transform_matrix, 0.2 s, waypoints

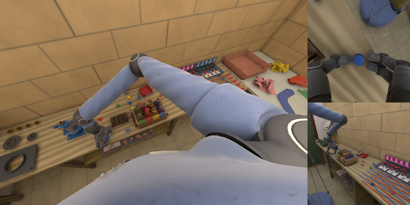R 448 286 822, 0 0 -100, -88 47 0, 42, tips 0 -33 158, 15 31 160, -15 31 160. Base. Head -15 57. Camera 125 -18 1724, 52 -14 -84, -26 -97 0
matrix: -0.468 -0.884 -0.002 0.448 -0.884 0.468 -0.002 0.286 0.003 0.001 -1.000 0.822; gripper: 0.042; thumb: 0.000 -0.033 0.158; index: 0.015 0.031 0.160; middle: -0.015 0.031 0.160
base: 0.000 0.000 0.000
head: -0.260 0.994

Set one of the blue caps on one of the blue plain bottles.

matrix: -0.469 -0.883 -0.001 0.448 -0.883 0.469 -0.002 0.286 0.002 0.000 -1.000 0.822; gripper: 0.040; thumb: 0.000 -0.030 0.158; index: 0.015 0.029 0.160; middle: -0.015 0.029 0.160
